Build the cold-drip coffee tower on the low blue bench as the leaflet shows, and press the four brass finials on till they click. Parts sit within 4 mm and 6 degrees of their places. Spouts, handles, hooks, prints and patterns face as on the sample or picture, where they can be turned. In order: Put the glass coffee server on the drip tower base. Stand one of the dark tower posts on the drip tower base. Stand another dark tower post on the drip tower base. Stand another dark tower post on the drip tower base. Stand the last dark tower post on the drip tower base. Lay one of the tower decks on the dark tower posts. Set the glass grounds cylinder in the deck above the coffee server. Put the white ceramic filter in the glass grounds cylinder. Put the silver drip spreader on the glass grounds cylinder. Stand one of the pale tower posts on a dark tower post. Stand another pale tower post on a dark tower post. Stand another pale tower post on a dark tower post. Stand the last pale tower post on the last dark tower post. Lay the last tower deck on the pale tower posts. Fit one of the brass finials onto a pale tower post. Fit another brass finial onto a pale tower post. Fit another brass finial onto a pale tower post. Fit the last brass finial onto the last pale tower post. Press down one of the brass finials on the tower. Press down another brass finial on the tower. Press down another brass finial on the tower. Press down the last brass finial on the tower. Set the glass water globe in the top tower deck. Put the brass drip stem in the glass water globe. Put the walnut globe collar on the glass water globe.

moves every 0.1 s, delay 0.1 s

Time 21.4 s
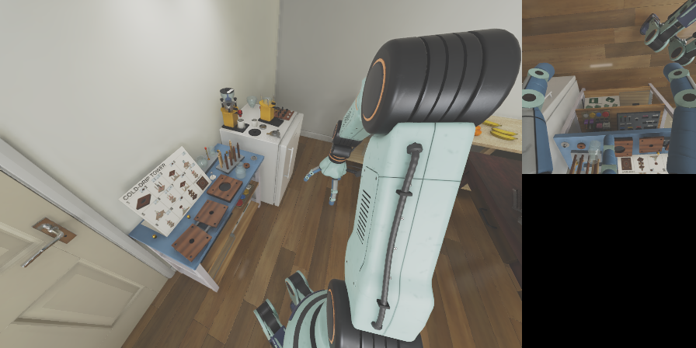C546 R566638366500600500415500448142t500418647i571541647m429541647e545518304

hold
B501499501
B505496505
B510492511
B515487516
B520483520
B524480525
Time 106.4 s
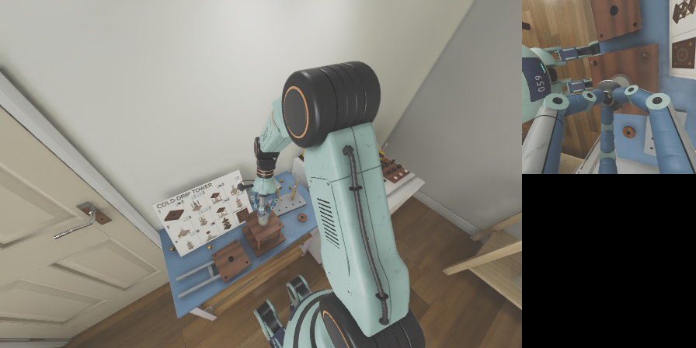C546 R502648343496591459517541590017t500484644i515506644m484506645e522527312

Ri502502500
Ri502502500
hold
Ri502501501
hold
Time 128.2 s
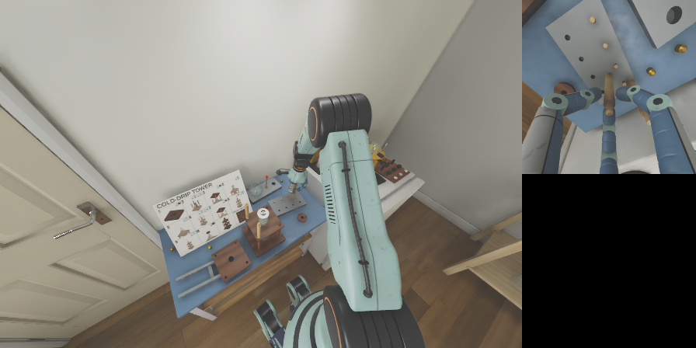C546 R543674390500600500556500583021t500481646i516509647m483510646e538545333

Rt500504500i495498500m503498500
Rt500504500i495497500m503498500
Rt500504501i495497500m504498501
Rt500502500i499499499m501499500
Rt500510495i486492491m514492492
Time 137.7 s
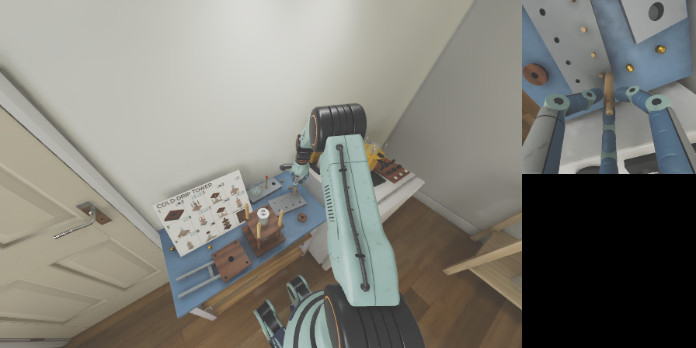C546 R547674402500600501540499591018t500483646i515508647m485509646e541552338

Rt500504501i495498500m504498501
Rt500499500i499500500m502499500
Rt500511494i485491491m515492491
Rt500522486i472483478m527484478
Rt500530479i465479466m535480467
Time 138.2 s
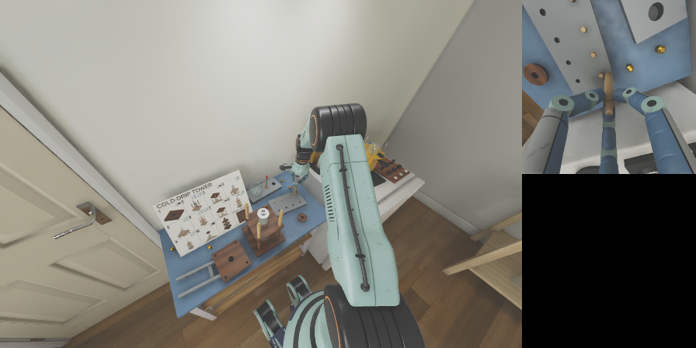C546 R547674402500600501540499591011t500486646i511507647m488507647e541552338

Rt500526482i468481471m532482472
Rt500520488i474484480m526486481
Ri475484480m525487481
hold
hold
R500490500
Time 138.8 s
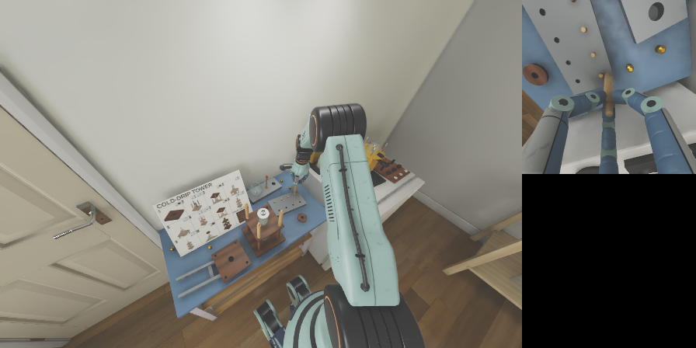C546 R547674402500600501540500591008t500488645i510506646m489506646e541552338

R498481499
R493476493
R486475485
R479474478499499500500
R475472473499498500500
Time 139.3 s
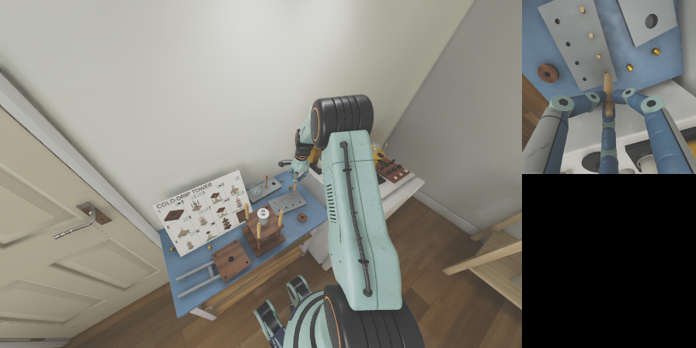C546 R544664399500600501540499591008t500488645i510506646m489506646e539545333

R473472471t500521487i474483478m527486479
R473472470500499500500t500524485i471481475m530484476
R471473469500498500500t500526482i468479470m533482471
R471474469t500527481i467479468m534482469
R472475470499499501500
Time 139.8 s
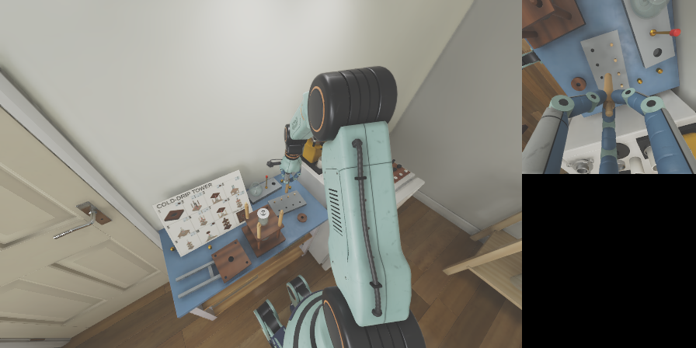C546 R529649383500600501537499593008t500488645i510506646m489506646e532529317

R472474469499499501500
R472475469499499500500
R471476469499498500500
R473481471
R477487475
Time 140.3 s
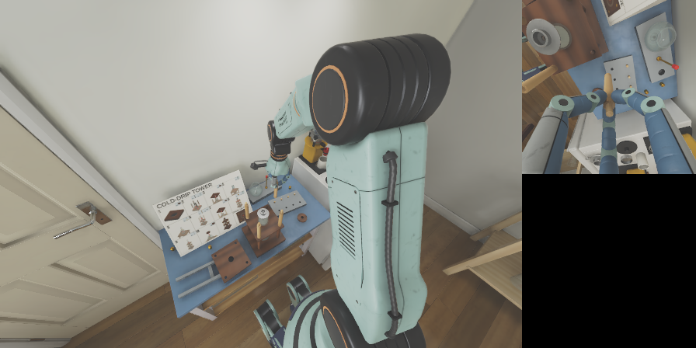C546 R514635367500600501535499594008t500488645i510506646m489506645e529518300

R484497483
R492505492500499500500
R497506498
hold
R500500500
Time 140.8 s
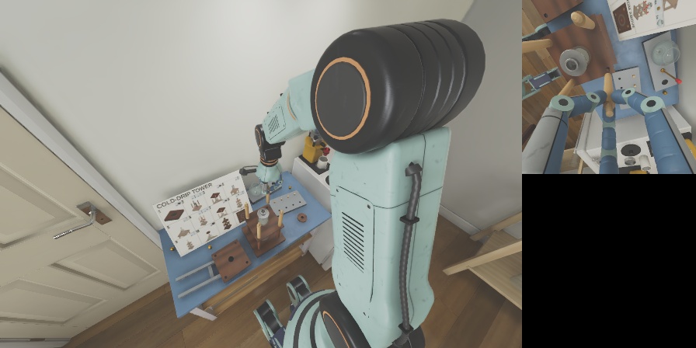C546 R506634359500600501534499594008t500488645i510506646m489506645e528515295

hold
R500501500
R499507500
R499514500
R499515500
R499512500
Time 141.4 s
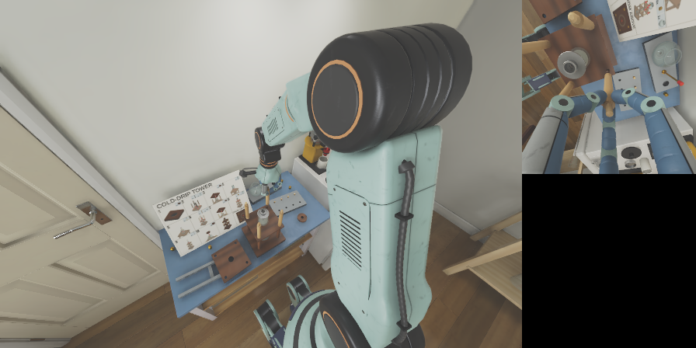C546 R506637359500600501534499594008t500488645i510506646m489506645e527516296

R500509499
R500508499
R500509500
R501511499
R501514499
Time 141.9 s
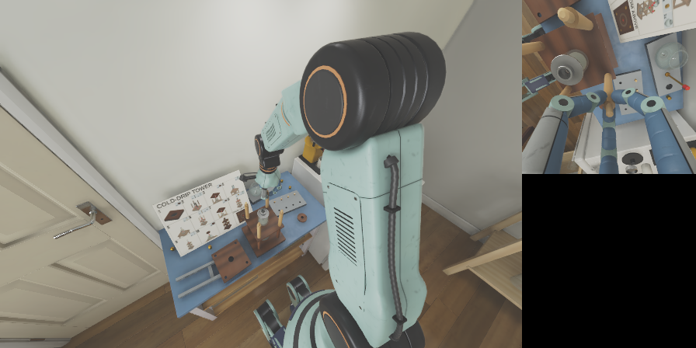C546 R506642359500600501534499594008t500489645i510506646m489506645e526518299

R501515499t500526482i468478469m533482470
R500513499499500500500
Rt500527482i466480469m533481471
hold
hold
R501506500t500514492i481489487m519489488
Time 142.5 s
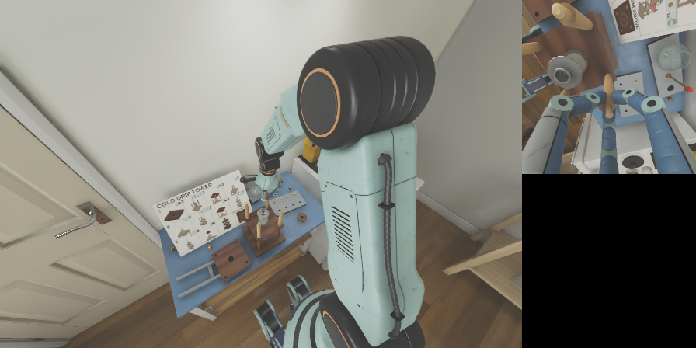C546 R506644359500600501534499594007t500489644i510506645m489506645e525519301

R501502500t500499500i500499500m501500500
R500501500t500498500i501501500m499501500
Rt500497500i503502500m497502500
Rt500494500i506504500m495503500
Rt500492501i508504501m494504501
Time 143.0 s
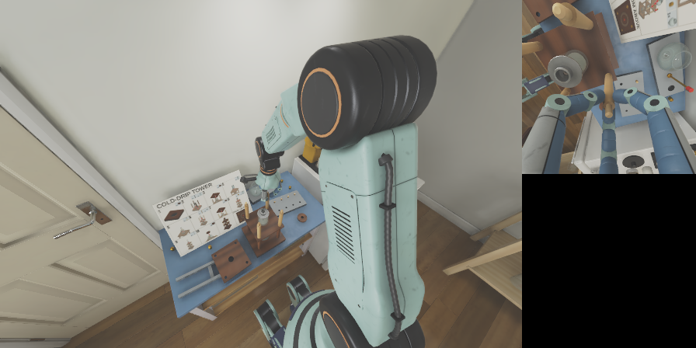C546 R506644358500600500534500594014t500485645i512508646m486508645e525519300

Rt500494501i506503501
hold
R500493500t500488501i511506501m489506501
R500480500t500478501i519511501m481511501
R498469498500501500500i517510500
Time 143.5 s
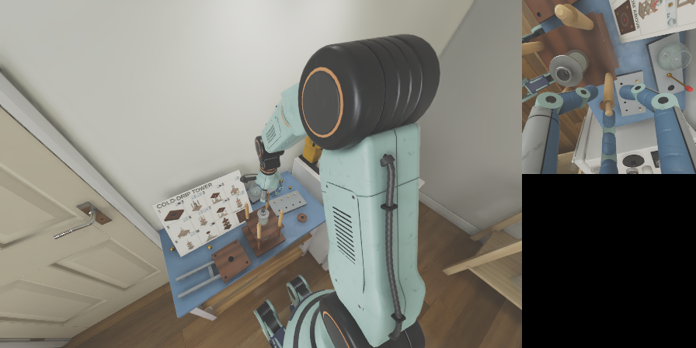C546 R506642358500600500534500594039t500472646i524514647m477514647e526518300

R496465496500502500500
R487472489500503500500
R474485477500504500500
R464496469500505500500
R461506466499505500500
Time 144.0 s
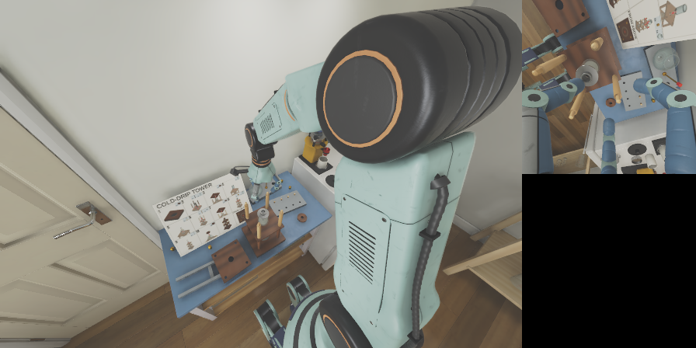C546 R498629351500600501539499592071t500456647i538522647m463522647e528513289

R461512465499505500500
R460515465499506501500
R461519465500506501500
R463522468500506501500
R465527470499506501500
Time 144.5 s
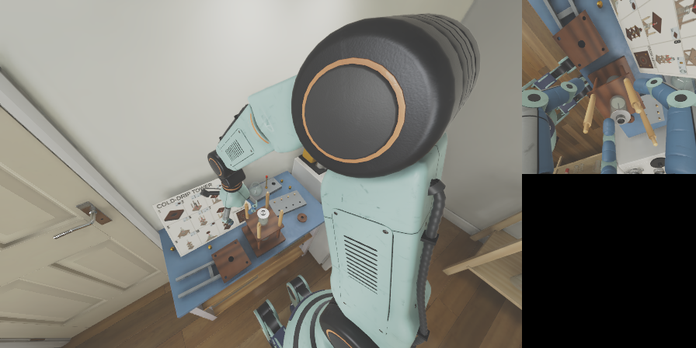C546 R477636332501600501548499588071t500456647i538522647m463522647e522514287

R467532471499505501500
R471537474499505501500
R476542478500506501500
R480547483500506501500
R485550487500505501500
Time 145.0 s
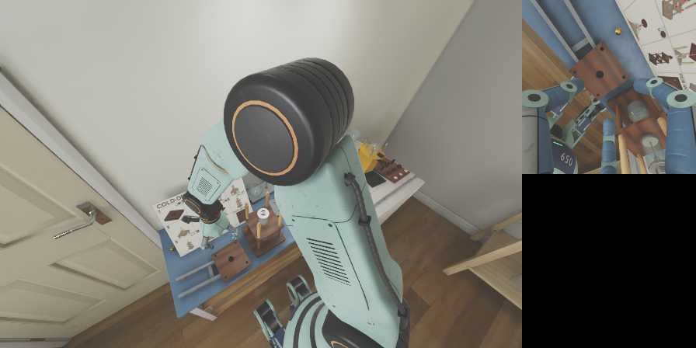C546 R461656318501600500558500582071t500456647i538522647m463522647e506521292

R490551492500505501500
R495552495500506501500
R498546498500505501500
R500537500500504501500
R500524500
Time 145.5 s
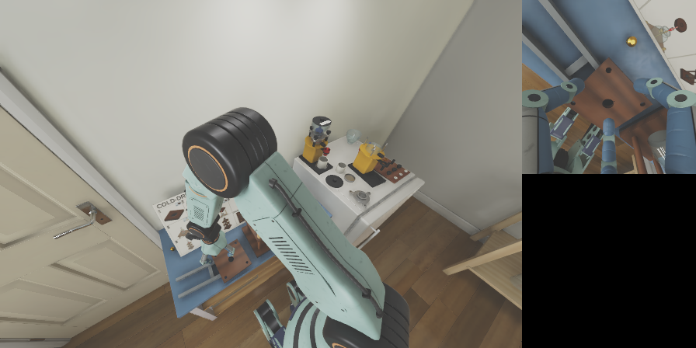C546 R457683315500600500565500576071t500456647i538522647m463522647e489538300

R500510500
R500502500500500500500
hold
hold
R500507500
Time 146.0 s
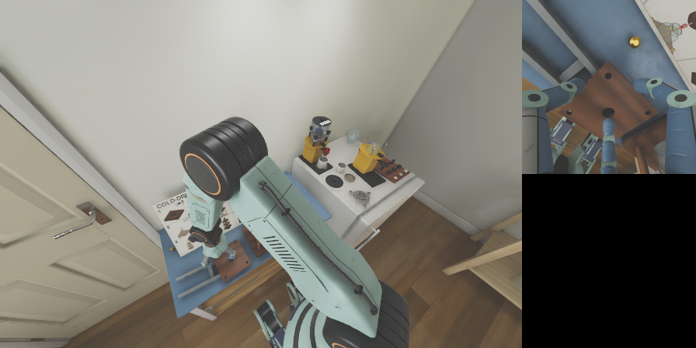C546 R457687315500600500566500575071t500456647i538522647m463522647e486543303

R499515499
R499518499
R500515500
R501508500
hold
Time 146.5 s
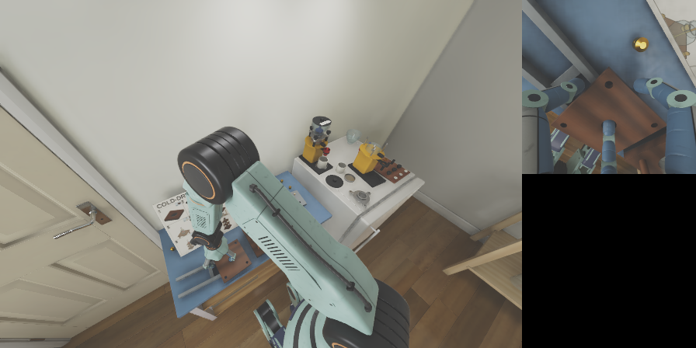C546 R457694315500600500566500575071t500456647i538522647m463522647e482548304

hold
R500500500
Rt500505500i496497500m505497500
hold
Rt500505500i496497500m505497500
Rt500501500i495497500m501500500
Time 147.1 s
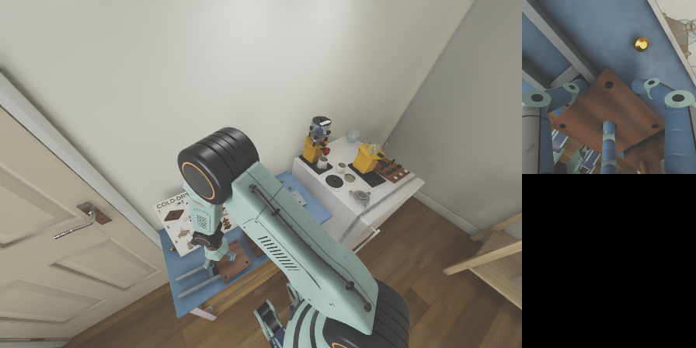C546 R457694315500600500566500575064t500460647i535520647m466520647e482549305

Rt500507498i491495498m509495497
Rt500520494i476487491m525485490
Rt500532488i464479481m538478480
Rt500533486i461478478m540476477
Ri462479479
Rm540476477
Rt500531487
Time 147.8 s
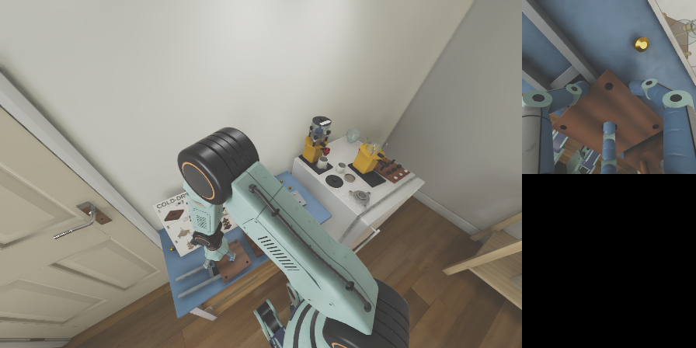C546 R457694315500600500566500575059t500464646i533518646m467520646e482549305

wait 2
R500486500
R500470500
R500457500500501500500i461480479m540475476
R500448500
R500445500500501500500
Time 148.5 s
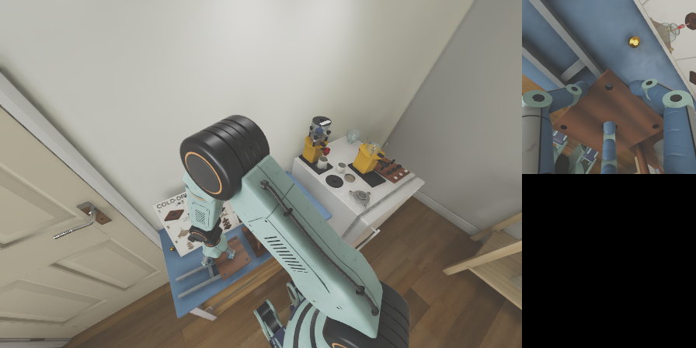C546 R457683315499600500567500574059t500464646i532518646m467520646e488540301

R500445500m540475477
R501444501
R502445502499501499500
R504446504
R507446507500501499500
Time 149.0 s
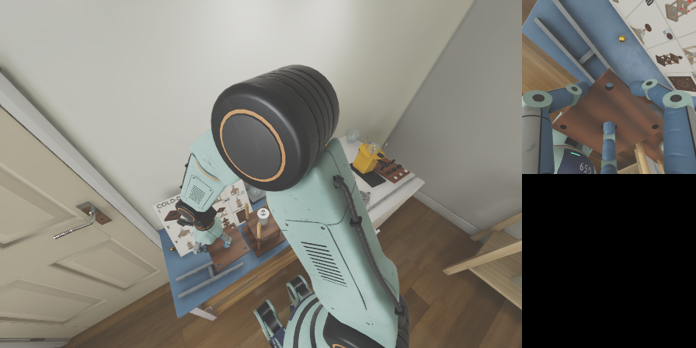C546 R457653315499600500568501573059t500464646i532519646m467520646e505521290

R513449512
R520453518500501499500
R528464524
R535474530500502500500i461481479
R539487534
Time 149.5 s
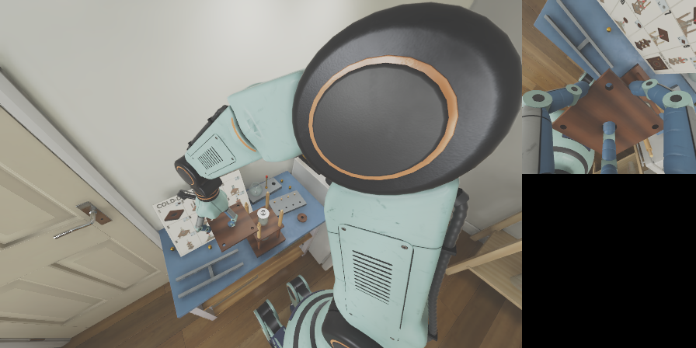C546 R466627323499600500569501573059t500464646i532519646m466520646e522512282

R540497535
R540503535
R537508533500501499500
R526513524
R515516514
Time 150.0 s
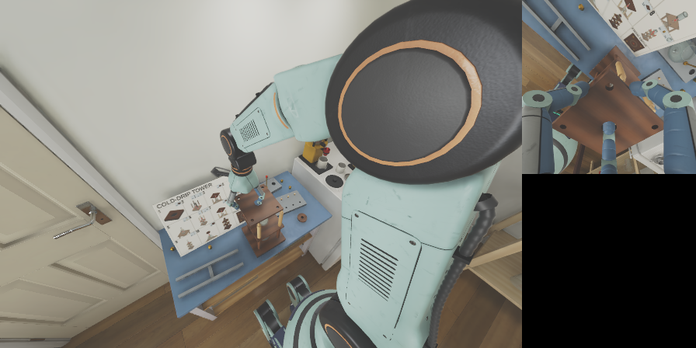C546 R487625341498600499570502571059t500464646i532519646m466520646e528511283

R506511505
hold
hold
hold
R499507499500500498500
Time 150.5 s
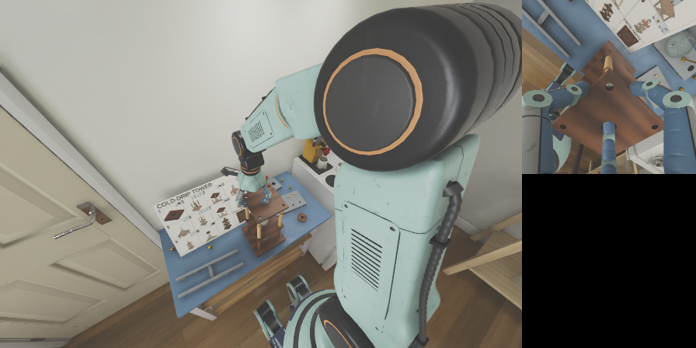C546 R491630345499600500570501571059t500464646i532519646m466520646e527512287

R498514498500500496500
R497513498
R498510499
R500509499
R501510500
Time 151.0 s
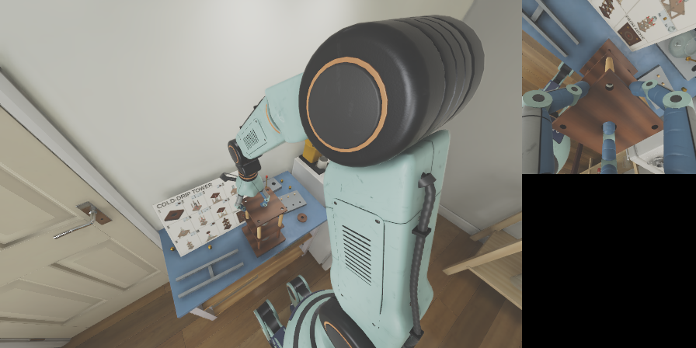C546 R490636344502600500570499571059t500464646i532519646m466520646e524514290

R500510500
R500510500
R500507500
hold
hold
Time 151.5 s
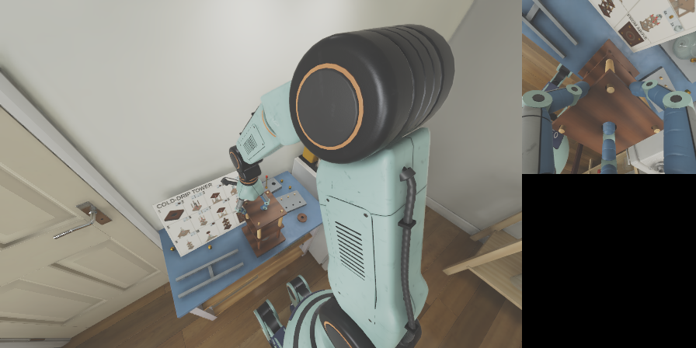C546 R491640344502600500570499571059t500464646i532519646m466520646e522516293

Rt500516496i479489493m523487492
Rt500501500i499500500m501500500
Rt500498500i502501500m498501500
Rt500496500i503502500m497501500
Rt500496500i503502500m497501500
Ri502501500m498501500
Rt500498500i502501500
Rt500498500i502500500
hold
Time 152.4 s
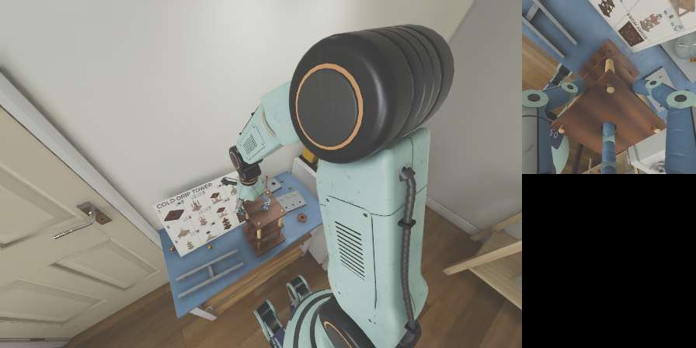C546 R491640344502600500570499571070t500457646i537522646m462522647e522516293

Rt500499501
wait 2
R500486500t500511500i490494501m510494500
R500472501t500512500
R501464505500499500500t500513500i490494500m511494500
R504463512500498500500t500513500i489493500m511494500
R507478524500498500500t500503499i495497499m504498499
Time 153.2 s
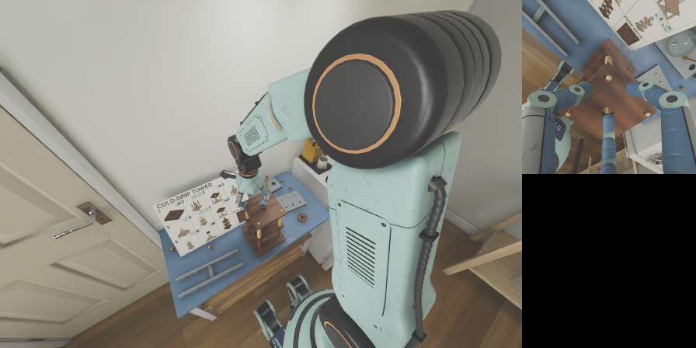C546 R491630345502600500570499571049t500468647i528517647m471517647e526513288

R510496535500498500500t500513495i483490493m517490493
R513514542499498500500t500503499i497498499m504498499
R514525544500497500500t500513495i485491493m515491493
R515531543t500498502i504502503m497502503
R516534541501498500500t500505498i493496497m507496497
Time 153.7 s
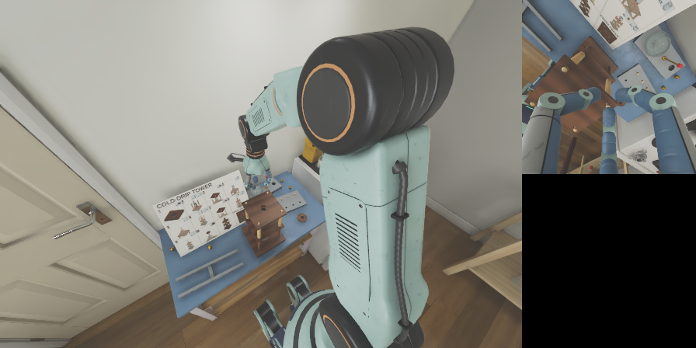C546 R496630363502600499567500574020t500481644i515508643m485509644e524518298

R518536540501497501500t500494503i506504504m494504504
R520535538501497501500i505503503m495503503
R523535536501497500500
R526536535501497500500t500498501
R528536532
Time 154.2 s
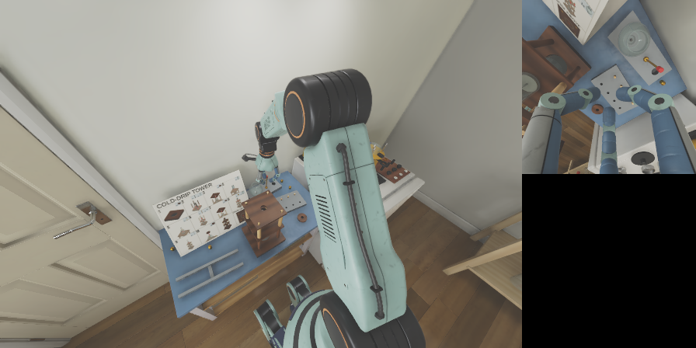C546 R507648385501600499563500578026t500478646i517510646m482511646e523532318

R530535530501498500500i501501500
R533534528501497500500
R534533526501497500500
R535534525500498500500
R535534524500498501500
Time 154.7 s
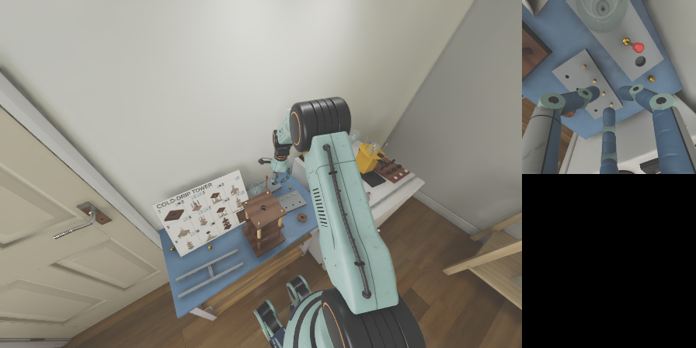C546 R524667401500600499559500580028t500478646i519511646m481511647e530549334

R534536523501497501500
R531535520
R523531515501498500500
R514525510
R506513504
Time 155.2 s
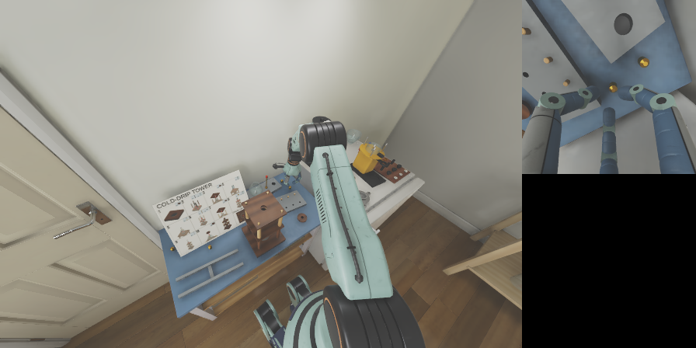C546 R541686412499600499556501583028t500478646i519511647m481511647e539568345

R502504501
R500500500
hold
hold
hold
R499508499
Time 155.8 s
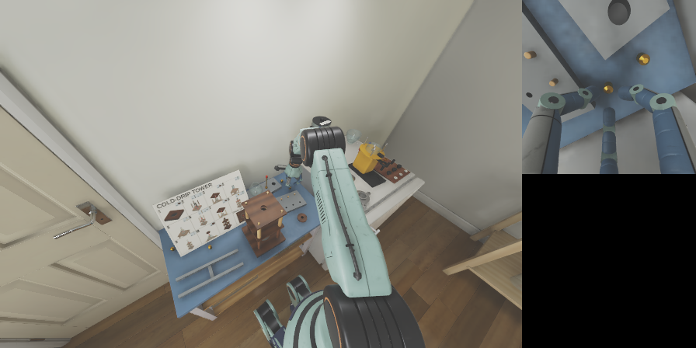C546 R543690413499600500556501583028t500478646i519511647m481511647e540572346

R499516498500500499500
R499518499
R499514500
R500508500
hold
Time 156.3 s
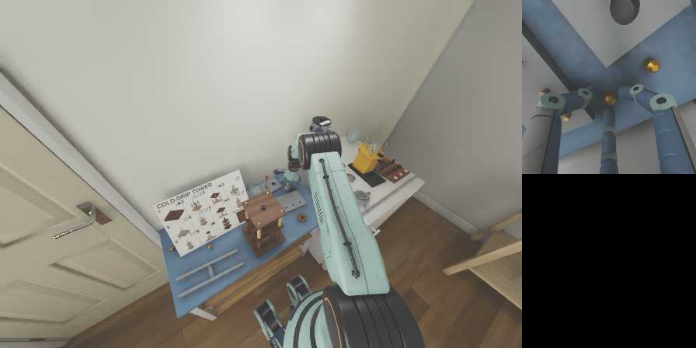C546 R542697413500600500556500583028t500478646i519511647m481511647e540576347

hold
R500500500
Rt500504500i496497500m504497500
hold
Rt500504500i496497500m505497500
Rt500504500i496498500m505497500
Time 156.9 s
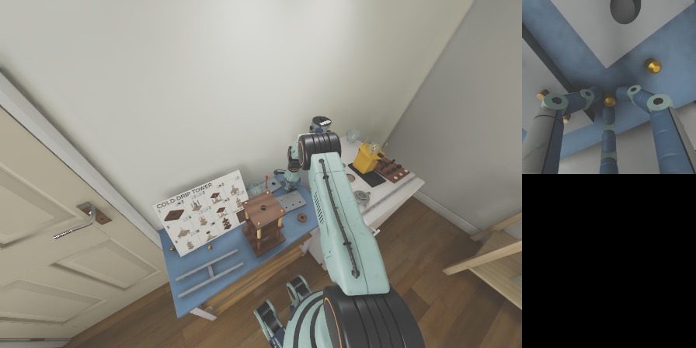C546 R542697413500600500556500583021t500481646i516509647m484509647e540577348

Rt500504500i496498500m505497500
Rt500504500i495498500m505497500
Rt500504500i498499500m501500499
Rt500504500i500500499
Rt500505497i491495495m510495495
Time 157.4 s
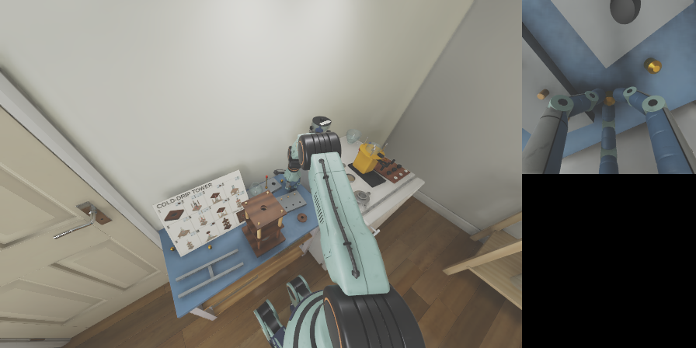C546 R542697413500600500556500583012t500486647i513507647m488507647e540577348

Rt500516491i476486484m525486484
Rt500525482i465480470m535480470
Rt500527480i464480467m536480467
Rt500527481i464481468
Rm535480468
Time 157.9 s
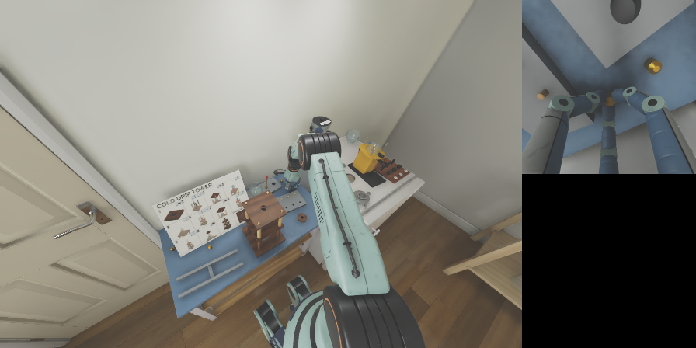C546 R542697413500600500556500583008t500489645i512506646m490505646e540577348

Rt500525483
hold
hold
R499489496
R497477490
R493468479
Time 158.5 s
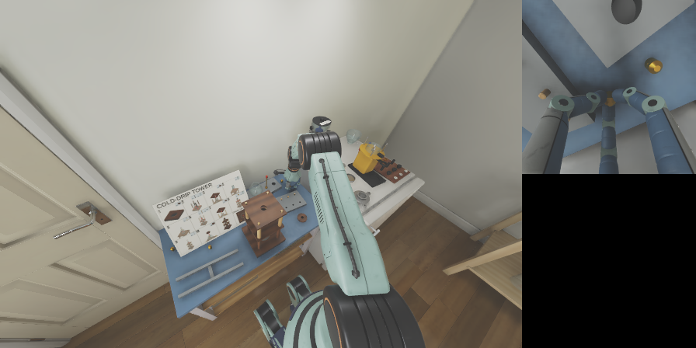C546 R542696412500600500556500583008t500489645i511507646m490505646e539575347

R491465470500499500500
R489463465
R489464464499499500500
R489466464
R488466463499499500500
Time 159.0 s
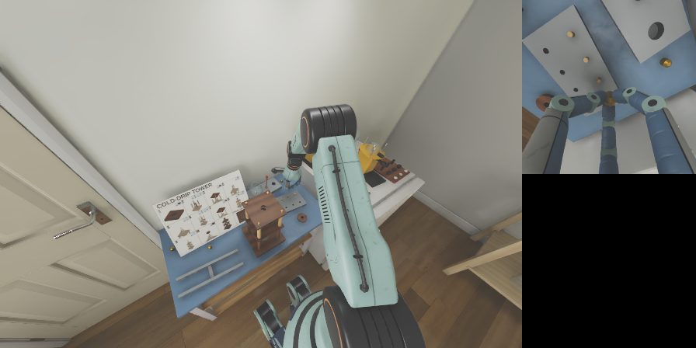C546 R537677397500600501555499584008t500489645i511507646m490505646e536551336

R488465462
R488465462499499500500
R488465462i464480467m536481468
R489466463499499500500
R489465462499498500500
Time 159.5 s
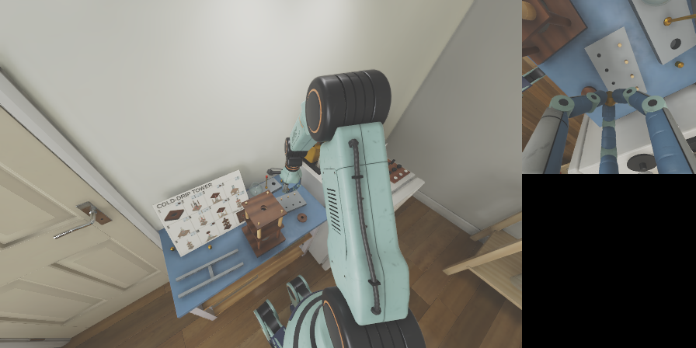C546 R531658376500600501554499584008t500489645i511507646m490505646e532530318

R488465462
R488465462
R488466462499499500500
R488466462
R488468462499499500500
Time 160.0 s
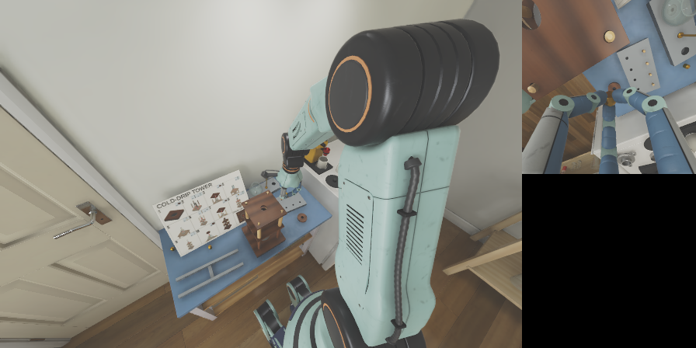C546 R525639356500600501552499586008t500489645i512507646m490506646e532514294

R489472464
R490479469
R493492479
R496502489498499500500
R498504496
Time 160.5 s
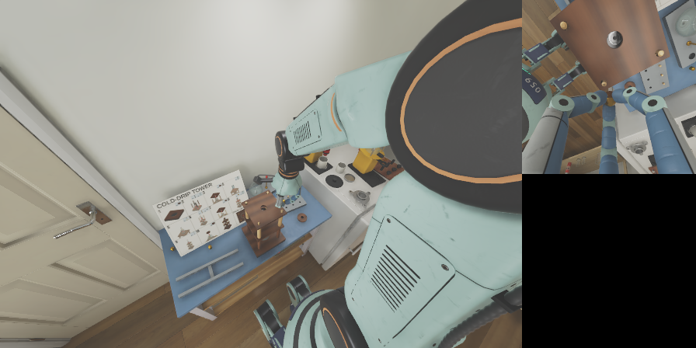C546 R519627338500600501551499586008t500489645i512507646m490506646e535508274

hold
hold
hold
R500501498503500498500
R500501497505500496500i463481467m536481468
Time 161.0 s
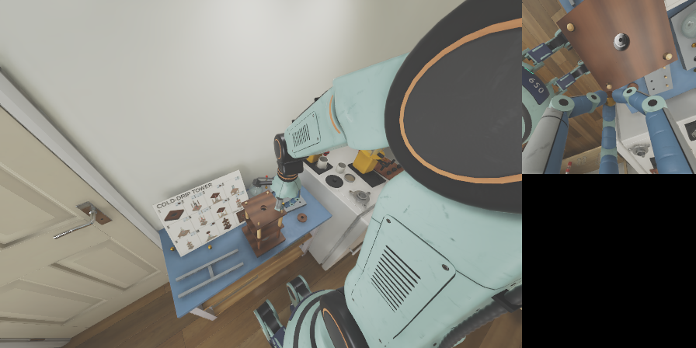C546 R519628337501600500550500587008t500489645i512507646m490506646e535508274

R499500498503500497500
hold
hold
hold
R501508500
